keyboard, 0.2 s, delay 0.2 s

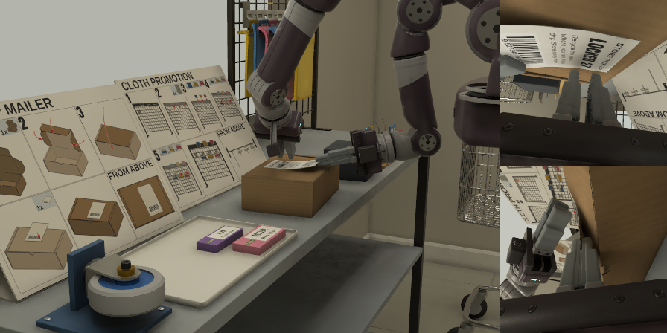R 154 326 1429, -98 20 -1, 20 98 -8, 0. L 80 312 1466, 20 71 67, -95 -3 32, 14. Base. Camera 415, 0 23 97, 100 0 0

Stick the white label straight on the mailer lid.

R> x1 L> f4
